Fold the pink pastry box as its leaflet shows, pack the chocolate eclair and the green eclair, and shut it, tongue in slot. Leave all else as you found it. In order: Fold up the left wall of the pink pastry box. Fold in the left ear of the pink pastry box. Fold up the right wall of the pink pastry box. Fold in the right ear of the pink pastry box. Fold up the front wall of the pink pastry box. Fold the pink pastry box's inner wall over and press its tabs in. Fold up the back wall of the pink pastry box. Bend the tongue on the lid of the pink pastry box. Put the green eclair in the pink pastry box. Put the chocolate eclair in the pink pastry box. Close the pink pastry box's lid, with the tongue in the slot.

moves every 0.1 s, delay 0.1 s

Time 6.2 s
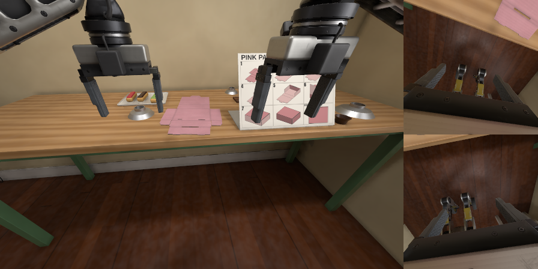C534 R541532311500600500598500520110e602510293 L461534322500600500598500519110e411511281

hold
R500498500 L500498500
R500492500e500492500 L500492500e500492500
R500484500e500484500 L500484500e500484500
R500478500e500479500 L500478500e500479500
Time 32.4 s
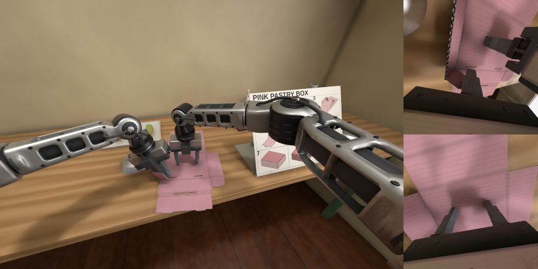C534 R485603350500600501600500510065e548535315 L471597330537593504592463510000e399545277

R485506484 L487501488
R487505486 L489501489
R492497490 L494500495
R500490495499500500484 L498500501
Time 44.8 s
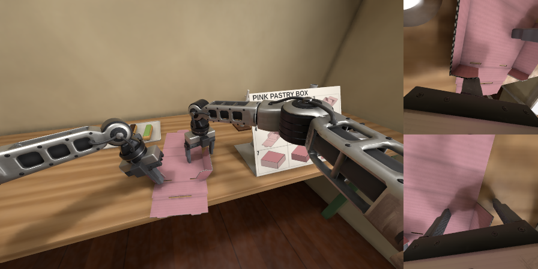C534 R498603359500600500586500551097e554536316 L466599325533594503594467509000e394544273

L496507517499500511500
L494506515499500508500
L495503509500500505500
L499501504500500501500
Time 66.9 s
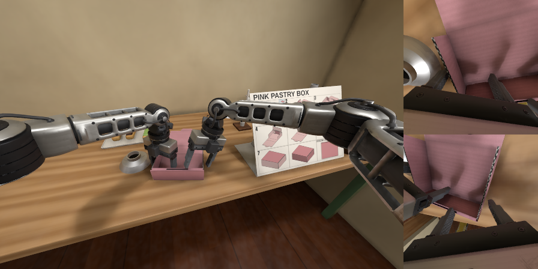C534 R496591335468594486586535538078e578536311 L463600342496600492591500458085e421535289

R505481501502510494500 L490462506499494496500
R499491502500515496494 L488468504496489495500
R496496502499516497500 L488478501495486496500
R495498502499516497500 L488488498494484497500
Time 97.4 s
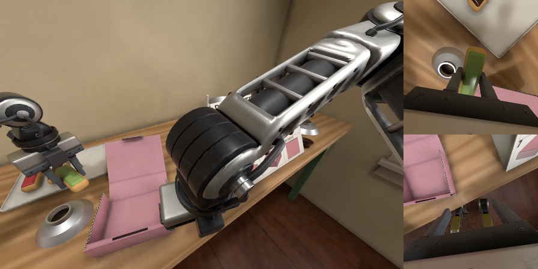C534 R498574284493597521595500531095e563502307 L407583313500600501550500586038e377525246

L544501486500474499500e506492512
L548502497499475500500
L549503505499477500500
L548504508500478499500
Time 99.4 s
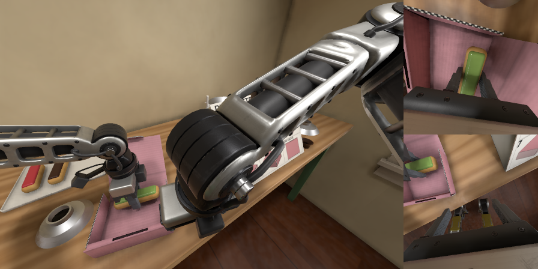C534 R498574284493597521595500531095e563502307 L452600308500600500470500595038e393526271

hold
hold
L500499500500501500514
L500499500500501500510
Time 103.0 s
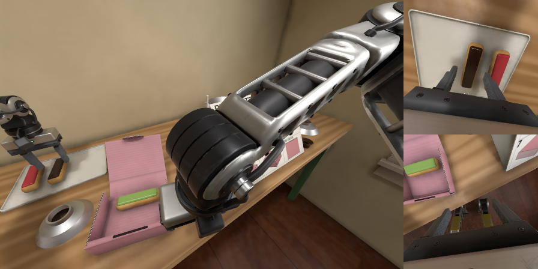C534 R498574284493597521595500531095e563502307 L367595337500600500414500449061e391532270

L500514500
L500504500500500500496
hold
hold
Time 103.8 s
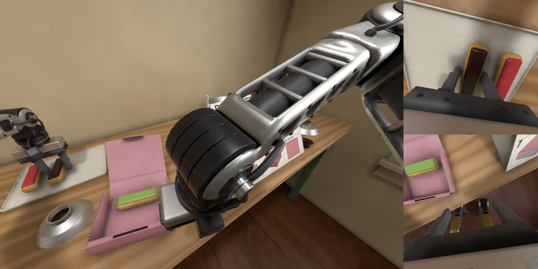C534 R498574284493597521595500531095e563502307 L367602337500600500414500448049e392536271

L500500500500500500496
hold
L500500500500500500496
hold
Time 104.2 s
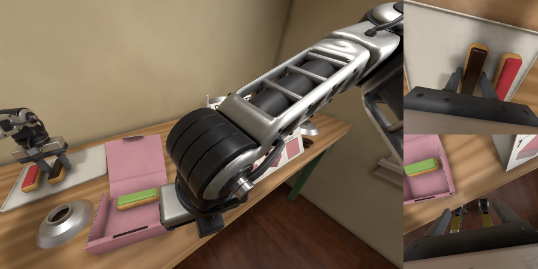C534 R498574284493597521595500531095e563502307 L367602337500600500414500448041e392536271

L500500500500500500496
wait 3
L500491500
L500482500
L500473500
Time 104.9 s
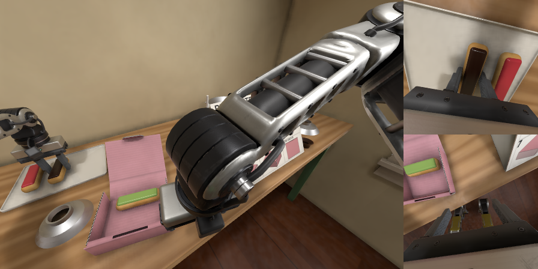C534 R498574284493597521595500531095e563502307 L367600337500600500414500448038e392535270

L500470500
L500473500
L500479500
L500488500
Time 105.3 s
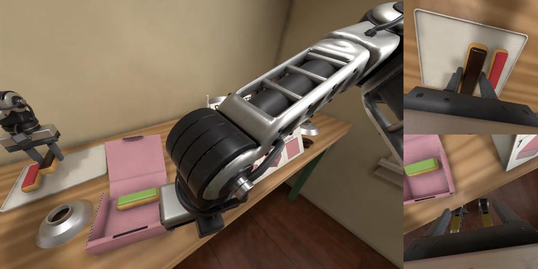C534 R498574284493597521595500531095e563502307 L367588337500600500414500448038e391530270

hold
hold
hold
L512499491500508500500e487492485
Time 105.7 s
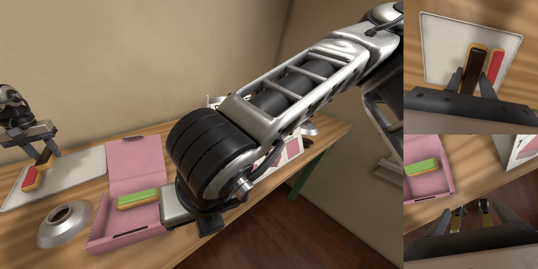C534 R498574284493597521595500531095e563502307 L367585337500600500414500448038e391528270

L524499482500515500500e477488469
L531498475500519500500e477489466
L537497471500524500500
L541497468500527500500
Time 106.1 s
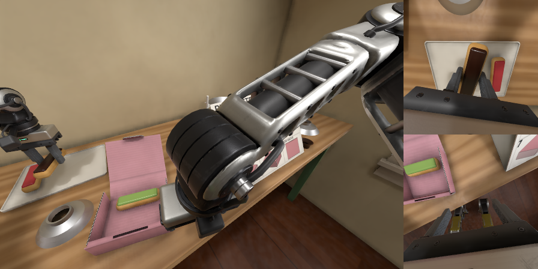C534 R498574284493597521595500531095e563502307 L378585329500600500405500470038e384524259

L543497467499528499500
L543497467499528499500
L543497467500528499500
L544497467499528500500
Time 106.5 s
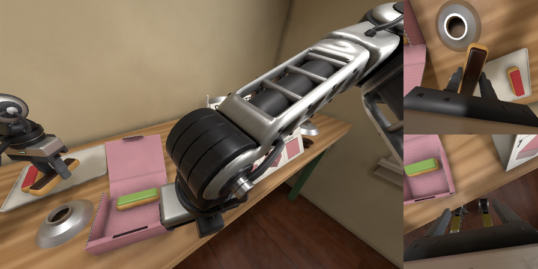C534 R498574284493597521595500531095e563502307 L396584315500600501401500512038e377523247

L544497468499528500500
L546499472500528499500
L549500478500528499500e504494508
L552502484499528500500e509491520
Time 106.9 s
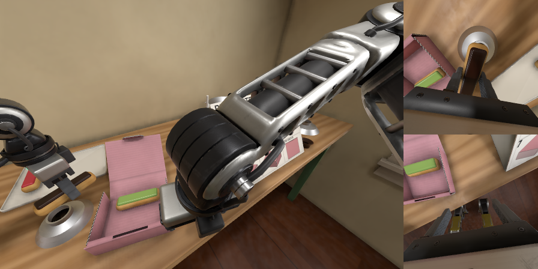C534 R498574284493597521595500531095e563502307 L414583303500600501412499548038e376523242

L553503489499528500500e513492528
L553504491500528499500e517494532
L552503492500528499500e520494534
L549503492500525500500e523494534
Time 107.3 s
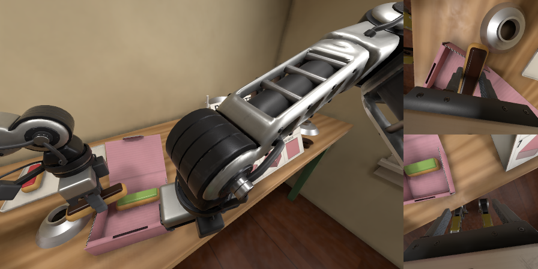C534 R498574284493597521595500531095e563502307 L440585297500600500445500583038e381520253

L542503493500521500500e523495530
L530502495500515499500
L513500498500507499500
L502500500
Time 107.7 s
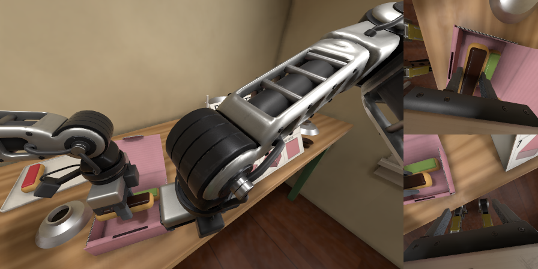C534 R498574284493597521595500531095e563502307 L456586295500600500470500596038e390518266

hold
hold
L500512500
L500525500
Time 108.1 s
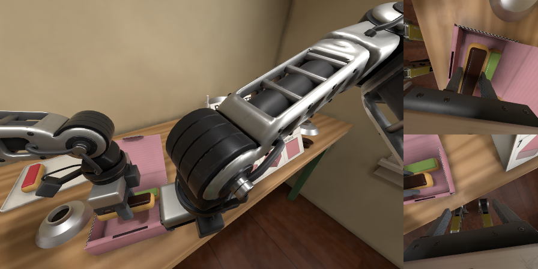C534 R498574284493597521595500531095e563502307 L456586295500600500471500596038e391518266

L500530500
L500527500
L500522500
L500517500
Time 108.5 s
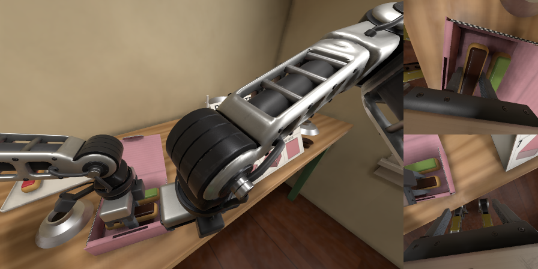C534 R498574284493597521595500531095e563502307 L456597295500600500470500596038e391524269

L500509500
L500502500
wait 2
L500500500500500500514
L500500500500500500509
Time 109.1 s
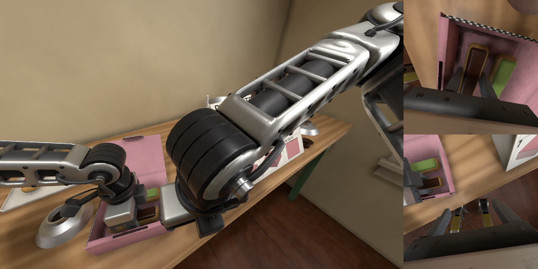C534 R498574284493597521595500531095e563502307 L456602295500600500470500596038e391526270

L500499500
hold
L500498500
L500497500
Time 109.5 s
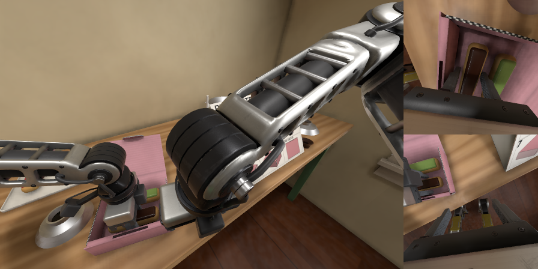C534 R498574284493597521595500531095e563502307 L456602295500600500470500596047e391526270

L500487500e500490498
L500470500
L494461501502500498496
L483462502504501495500
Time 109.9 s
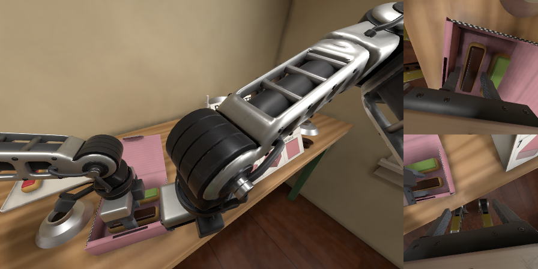C534 R498574284493597521595500531095e563502307 L456595295500600500470500596047e391522268

L470471503507501492490
L459484504510502489500
L453493506512502487491
L450496506513502487500
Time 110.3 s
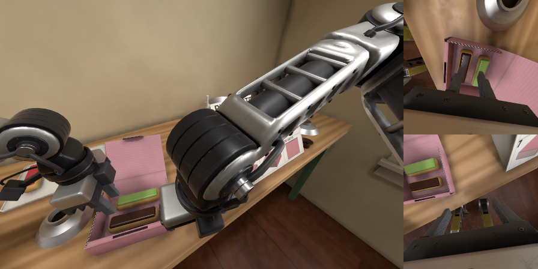C534 R498574284493597521595500531095e563502307 L444582296512599511472493596033e378522248

R493502499 L455500512510502486492
R479506497 L463508523506501485500
R467510496500501500500 L472517534502501485494
R461512495 L480522539499501486500e503502523
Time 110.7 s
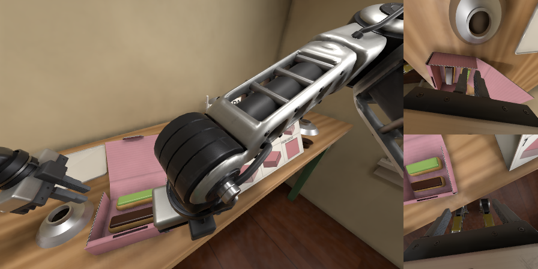C534 R494575284493597521595500531095e557503308 L424583302534591525471485595016e371531225

R458512495500501500500 L486524542497501487500e506502537
R458513495 L488524543497501487500
R459514497 L496522541497501488491
R462515500 L509517537498501490500
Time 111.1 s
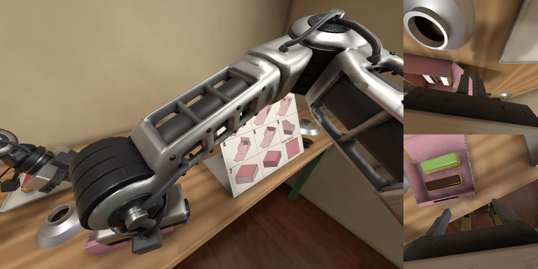C534 R478580282494598521596500529095e537506307 L417591318551583522470493595009e374533239

R468513502 L521511528498501493500
R474511502 L528504517
R482507501 L523500508
L511499502
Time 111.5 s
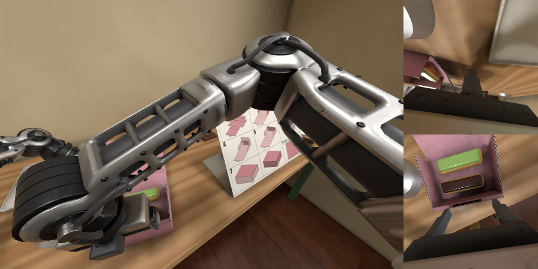C534 R461587281494598521596500529095e524511304 L424598332562576518471501596000e380538253

R499501500
hold
hold
R501504500 L502498498
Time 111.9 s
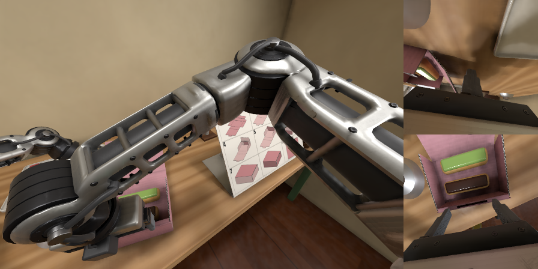C534 R459587282493597521596500529095e523512304 L426598333562577518471500596000e380538254

R501508500500501500500 L504495495
R502510499 L504488491
R501509499 L504481487
R501507499 L504477486e494487485
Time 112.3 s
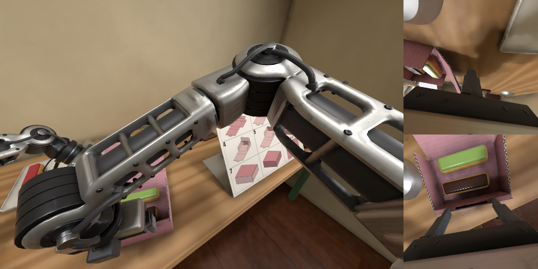C534 R460590282493597522596500528094e522513304 L428594330562577518471500596000e379536252

L504477485
R501507500 L506478482
L508479477
L508478476
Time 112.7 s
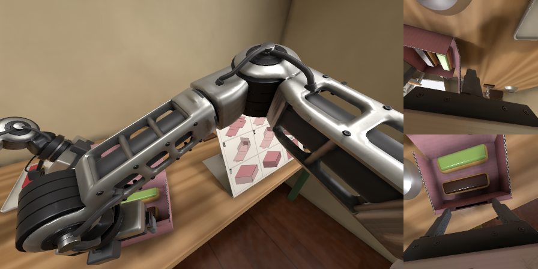C534 R460590281493597522596500528094e522513304 L430584322562577519471500596000e376532245

L509479475
L513487470499500504500
L518497467498501507500
L518506474497501508500
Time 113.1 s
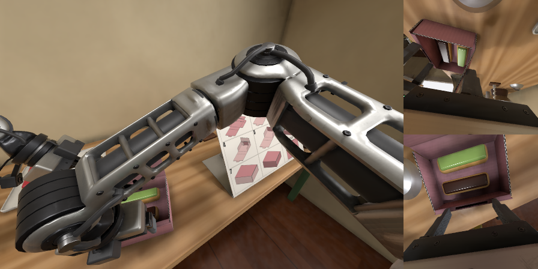C534 R460590281493597522596500528094e522513304 L434577312559578519471499596000e373530236

L516512483497500508500
L514513490497500506500
L511512496497501504500
R501507500 L505513500498501502500
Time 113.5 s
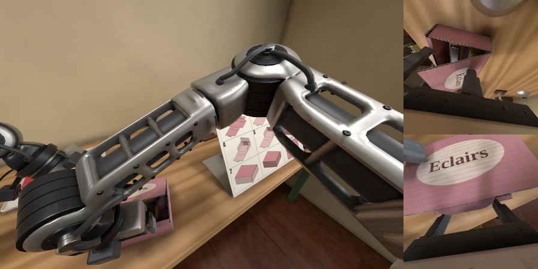C534 R460590282493597522596500528094e522513304 L442581303549586516471499596000e373529235

L501513502e502500506
L500509503500500500500e501497503
Le500499501
L499502502
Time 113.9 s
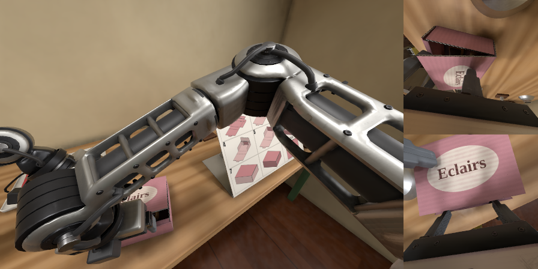C534 R460590282493597523596500528094e522513304 L443584303548587514472500596000e374528238

hold
hold
L500504501
L500506500
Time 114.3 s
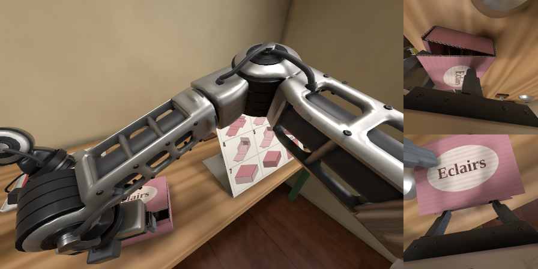C534 R460590282493597523596500528094e522513304 L442585303548587514472500596000e374528238

hold
hold
hold
L500502501
L500503501
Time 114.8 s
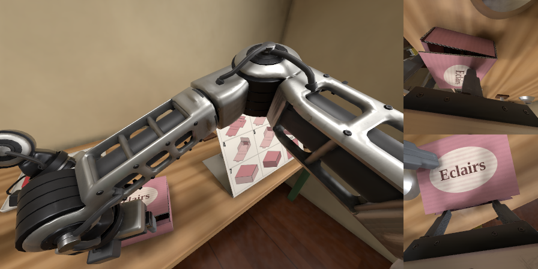C534 R460590282493597523596500528094e522513304 L443586303548587514472500596000e374529238

L500504500
L500504499
hold
L500502500
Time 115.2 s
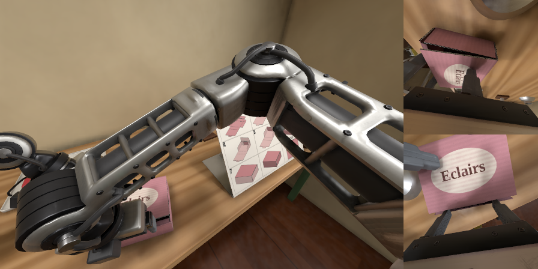C534 R460590282493597523596500528094e522513304 L443587303548587514472500596000e374529238

hold
hold
R502501498
R504493497
R516482494e514485501
